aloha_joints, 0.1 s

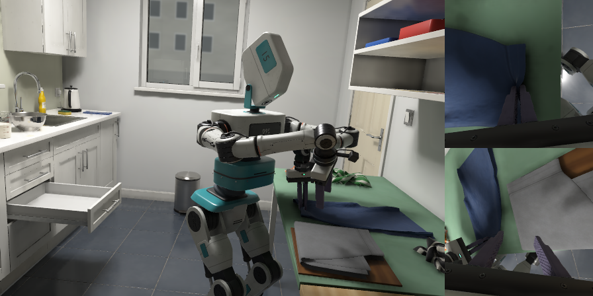R joints 91 29 -74 63 -68 98 -159, 535 -120 970, -19 46 -87, 25 -83 -49, 70. L joints 90 27 -98 128 81 -90 60, 316 91 817, 9 9 -99, -66 -74 -13, 7. Torso joints 286. Base. Camera 1149 -1155 1353, -73 66 -20, 66 75 7
[1.570, 0.471, -1.709, 2.242, 1.416, -1.568, 1.054, 0.05, 1.581, 0.514, -1.285, 1.096, -1.182, 1.714, -2.773, 0.55, 0.286, 0.000, 0.000, 0.000]

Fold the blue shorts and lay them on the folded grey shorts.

[1.566, 0.476, -1.720, 2.235, 1.405, -1.571, 1.043, 0.05, 1.582, 0.509, -1.286, 1.089, -1.182, 1.715, -2.775, 0.55, 0.285, 0.000, 0.000, 0.000]
